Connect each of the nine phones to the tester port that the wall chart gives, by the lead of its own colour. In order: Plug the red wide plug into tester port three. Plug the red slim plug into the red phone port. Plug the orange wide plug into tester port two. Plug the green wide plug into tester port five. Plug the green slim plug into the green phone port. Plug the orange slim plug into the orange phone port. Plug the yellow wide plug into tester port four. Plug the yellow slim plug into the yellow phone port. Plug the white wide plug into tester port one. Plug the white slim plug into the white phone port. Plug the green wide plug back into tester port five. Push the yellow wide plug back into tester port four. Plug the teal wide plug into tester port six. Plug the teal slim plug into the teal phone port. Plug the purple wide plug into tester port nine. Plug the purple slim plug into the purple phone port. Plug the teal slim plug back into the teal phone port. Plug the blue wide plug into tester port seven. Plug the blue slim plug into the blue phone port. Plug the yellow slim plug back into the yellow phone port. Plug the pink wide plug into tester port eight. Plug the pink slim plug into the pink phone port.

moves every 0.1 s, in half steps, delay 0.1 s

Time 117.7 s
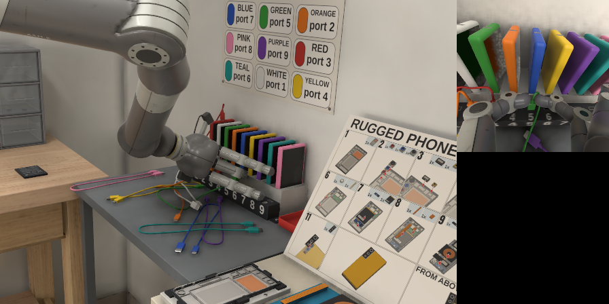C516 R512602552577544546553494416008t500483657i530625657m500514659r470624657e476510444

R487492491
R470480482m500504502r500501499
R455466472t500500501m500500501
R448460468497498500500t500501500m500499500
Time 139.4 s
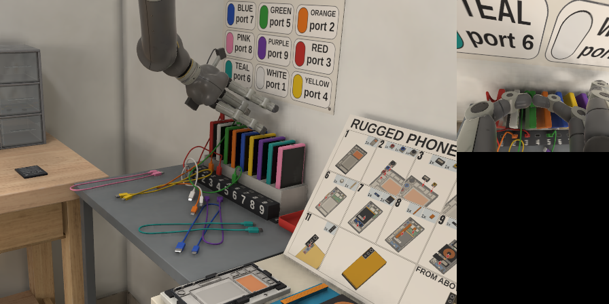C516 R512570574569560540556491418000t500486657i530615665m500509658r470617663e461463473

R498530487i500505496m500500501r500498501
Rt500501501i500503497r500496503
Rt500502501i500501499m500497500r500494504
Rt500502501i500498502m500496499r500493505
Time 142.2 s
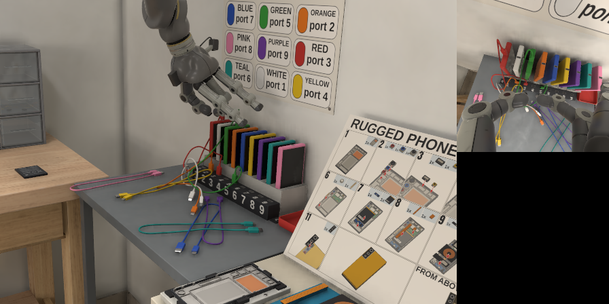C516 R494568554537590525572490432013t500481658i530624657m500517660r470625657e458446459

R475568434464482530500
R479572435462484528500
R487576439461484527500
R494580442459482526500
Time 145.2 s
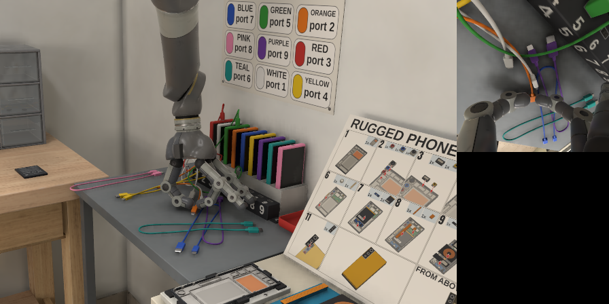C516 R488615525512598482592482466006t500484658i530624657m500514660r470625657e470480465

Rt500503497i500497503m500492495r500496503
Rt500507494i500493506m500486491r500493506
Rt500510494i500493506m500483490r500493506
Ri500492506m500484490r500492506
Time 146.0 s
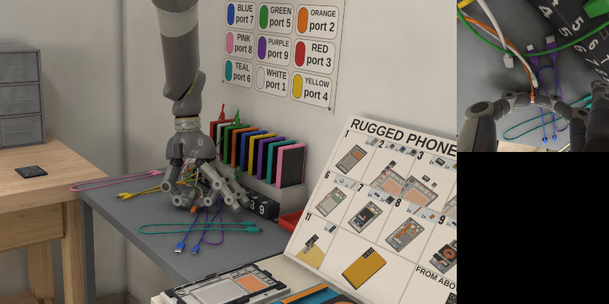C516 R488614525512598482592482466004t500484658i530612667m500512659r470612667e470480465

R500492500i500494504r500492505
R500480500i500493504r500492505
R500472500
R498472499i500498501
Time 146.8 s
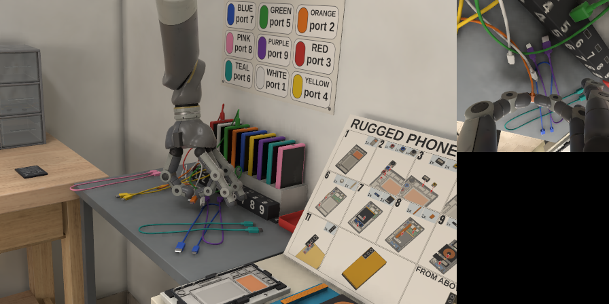C516 R487608525512598483592482466004t500485658i530600674m500512660r470599675e469475464

hold
Ri500498501r500496501
R491500498i500497501m500483490
R468498488504502498500
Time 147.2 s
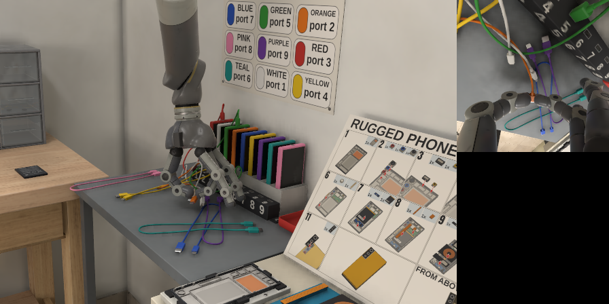C516 R487608525512598482592482466004t500485658i530598675m500512660r470596676e469475464

R442494479508502497500
R421488472511504496500e493454481
R414482474514506496500e489448482
R417468489522508493500e479436487
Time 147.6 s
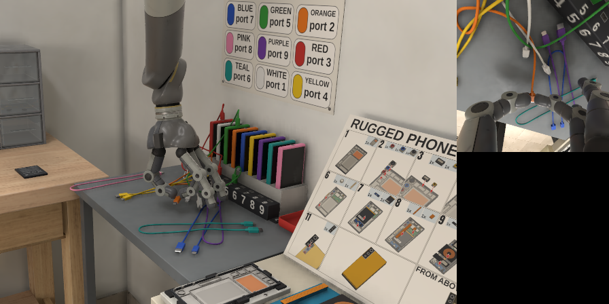C516 R476607521514598488591482463004t500485658i530595676m500512660r470594676e468468461

R428454504528512489500e473430485
R452444516530512489500e473436482
R478438529530512489500e476444479
R509434539530514486500e483456477
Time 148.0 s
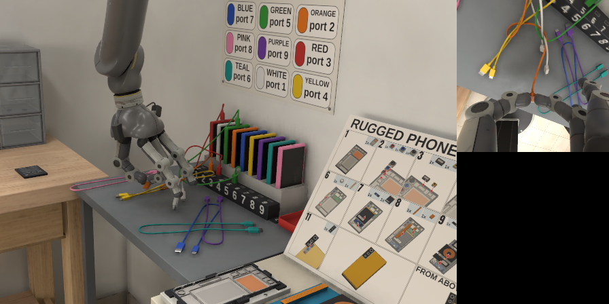C516 R461597522522597506587483453004t500485658i530595676m500512660r470594676e462453458

R532436546530514484500e488468474
R543434548530512484500e492476472
R546436548530512484500e498484472
R549438547531512482500e502494476
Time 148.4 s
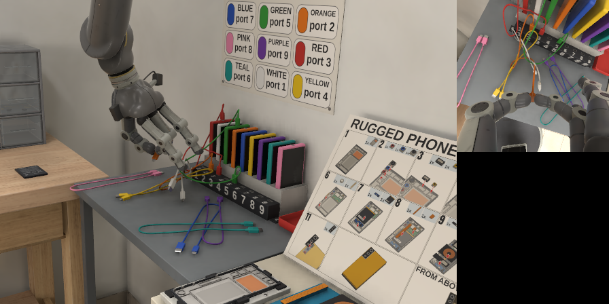C516 R466582532534591525579486441004t500485658i530595676m500512660r470594676e459445453

R550444549530512481500e508506481
R556448551530512478500e513518490
R562454551528514477500e517528499
R566458552528514477500e519534506
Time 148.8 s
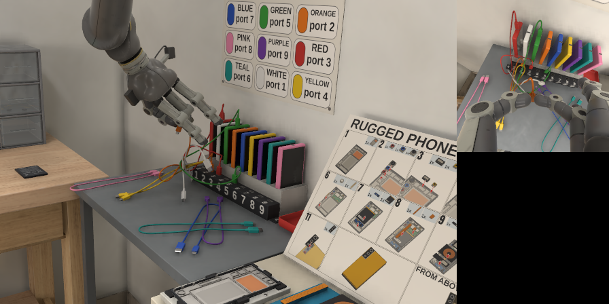C516 R478569543550577539572489431004t500485658i530595676m500512660r470594676e460445449

R568464553525512477500e521540513
R572472554522510477500e521546518
R575482557518510482500e519550524
R574494555515508486500
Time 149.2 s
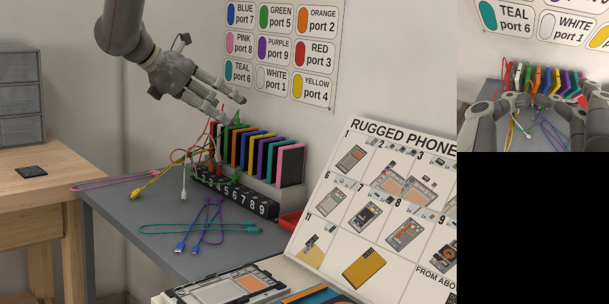C516 R494560555565560547563492423004t500485658i530595676m500512660r470594676e464453452

R565502548509504489500
R551508536507502492500
R539514525
R531518522
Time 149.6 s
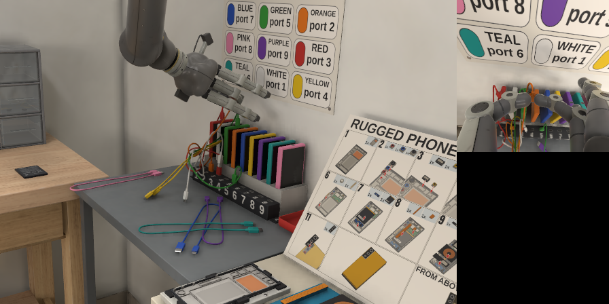C516 R508560566571550548559494420004t500485658i530595676m500512660r470594676e467461457

R526516519
R513510509
hold
hold
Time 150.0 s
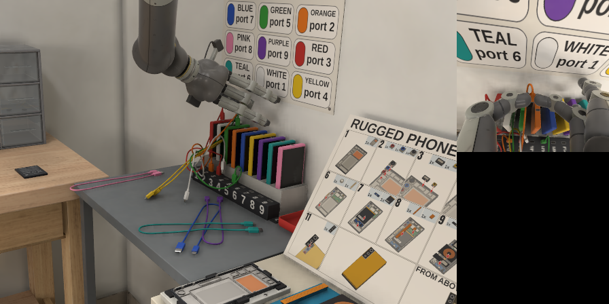C516 R514563570572550549559494420004t500485658i530595676m500512660r470594676e468466460

hold
hold
hold
hold
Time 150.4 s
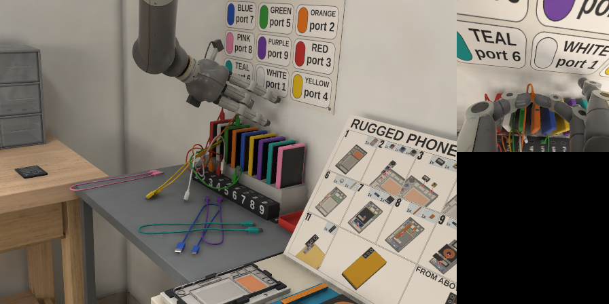C516 R513563570572550549559494420004t500485658i530595676m500512660r470594676e468466460

hold
R501506493500500494500
R500512484502498489500
R499516483503498487500e513530490
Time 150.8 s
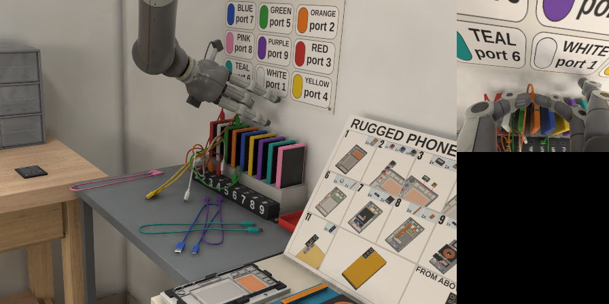C516 R514563569573549549559492420004t500485658i530595676m500512660r470594676e468466460

R500514484503498487500e513532490
R501514490503498490500
R501516493502498491500
R500518494501500493500
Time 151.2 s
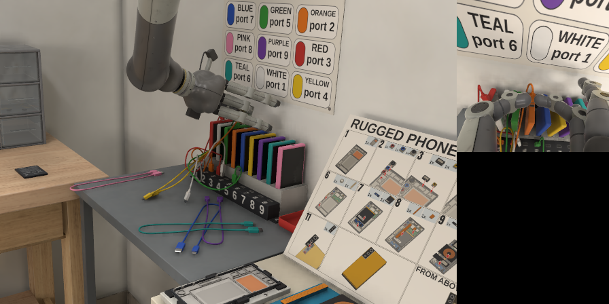C516 R514566566576541551560489420004t500485658i530595676m500512660r470594676e470472458

R500516497501500496500
R500510500
R500502500501500498500
hold
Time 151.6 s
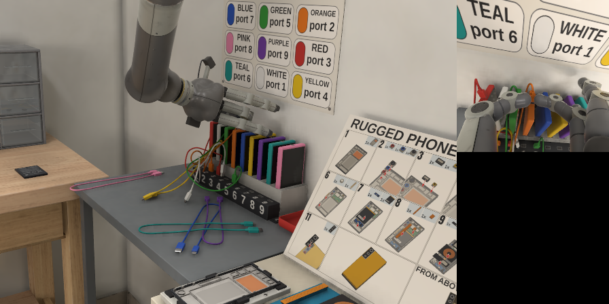C516 R514570565577538551559487421004t500485658i530595676m500512660r470594676e471476459

hold
hold
hold
hold
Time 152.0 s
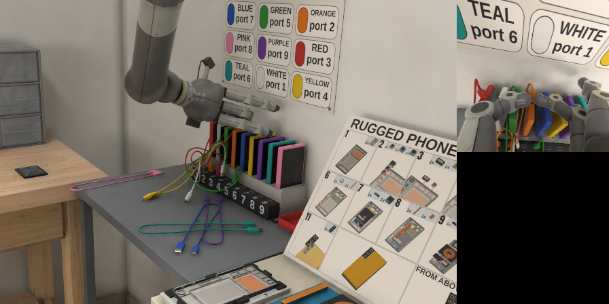C516 R514570565577537552559487421004t500485658i530595676m500512660r470594676e471476459

R500504500
R500508500
R502508501
R502506501
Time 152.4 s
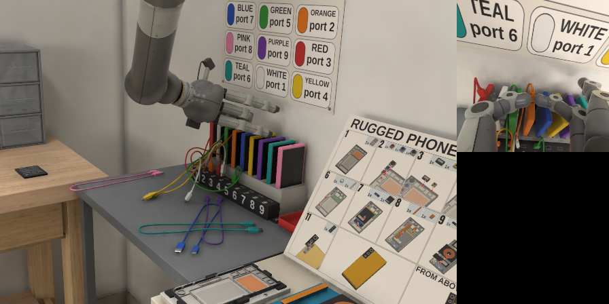C516 R514570565577537552559487421004t500485658i530595676m500512660r470594676e471477459

R503506500
R503508500
R502506501
hold
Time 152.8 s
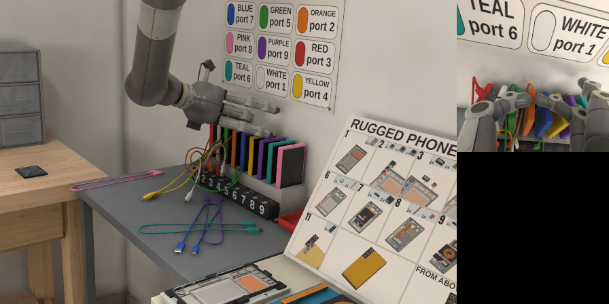C516 R514571566577537551559486421004t500485658i530595676m500512660r470596675e471477459

hold
R503506500t500513491m500480489r500499501
R503508500t500515489m500477486
R500510500t500516489r500498501
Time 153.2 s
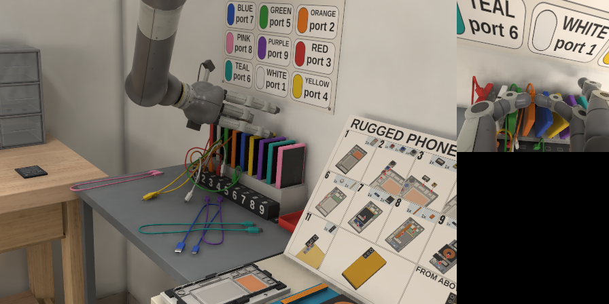C516 R514571566578537551559486421004t500485658i530595676m500512660r470596675e471478460

R501512498t500517488m500476484
R501514498
R501516498
R503518500
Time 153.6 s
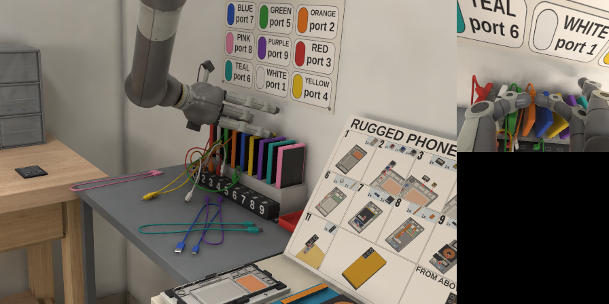C516 R514572566578537551559485421004t500485658i530595676m500512660r470597675e471478460

R501520498
hold
hold
R503520497505496507500
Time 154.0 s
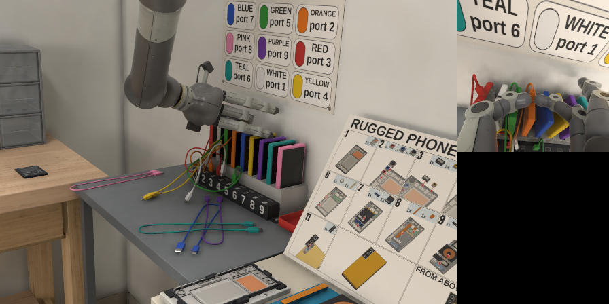C516 R514572566578536551559484421004t500485658i530595676m500512660r470597675e471478461

R503522497505492507500
R503524497505490507500t500516489m500475483
R504524498505490507500
R507524498505492507500
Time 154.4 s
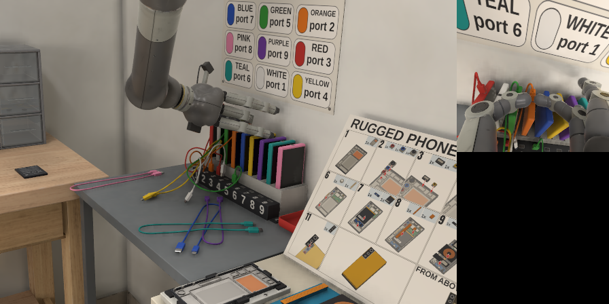C516 R513572566576536554562484423004t500485658i530595676m500512660r470598674e471478460

hold
hold
hold
R506524500504494511500
